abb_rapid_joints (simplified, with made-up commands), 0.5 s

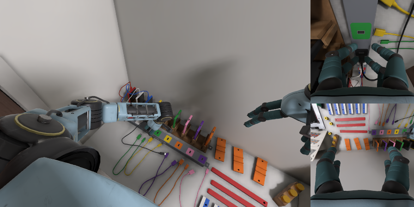R joints 94 36 -80 102 -84 101 157, 453 -111 427, 0 0 -100, 0 100 0, 112, tips 19 -66 131, 19 66 131, -19 66 131, -19 -66 131. L joints 35 38 -66 79 35 -84 44, 440 301 54, -1 35 -94, -100 -1 1, 30, tips 19 28 131, 19 -18 131, -19 -15 131, -19 13 131. Torso joints 878. Base. Camera 115 43 773, 52 36 -78, 57 -82 0
T_ROB_R: MoveAbsJ [94.0,35.7,-80.4,101.9,-84.4,101.0,157.0], v10, fine, tool0;
T_ROB_R: g_MoveTo 111.7;
T_ROB_R: Set_thumb [18.6,-65.9,131.2];
T_ROB_R: Set_index [18.6,65.7,131.2];
T_ROB_R: Set_middle [-18.6,65.7,131.2];
T_ROB_R: Set_ring [-18.6,-65.7,131.2];
T_ROB_L: MoveAbsJ [34.6,37.7,-65.8,79.4,35.1,-84.2,43.6], v10, fine, tool0;
T_ROB_L: g_MoveTo 29.7;
T_ROB_L: Set_thumb [18.6,28.2,130.9];
T_ROB_L: Set_index [18.6,-17.7,130.8];
T_ROB_L: Set_middle [-18.6,-15.5,130.7];
T_ROB_L: Set_ring [-18.6,12.6,130.7];
Set_torso [878.2];
Set_base [0.0,0.0,0.0];

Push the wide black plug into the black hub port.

T_ROB_R: MoveAbsJ [94.1,35.4,-80.4,101.5,-84.3,101.1,156.9], v10, fine, tool0;
T_ROB_L: MoveAbsJ [32.5,43.0,-62.8,80.3,44.7,-74.3,37.8], v50, fine, tool0;
T_ROB_L: g_MoveTo 32.4;
T_ROB_L: Set_thumb [18.6,27.7,131.2];
T_ROB_L: Set_index [18.6,-20.8,131.8];
T_ROB_L: Set_middle [-19.6,-5.1,127.1];
T_ROB_L: Set_ring [-18.6,2.6,127.0];
Set_torso [877.3];
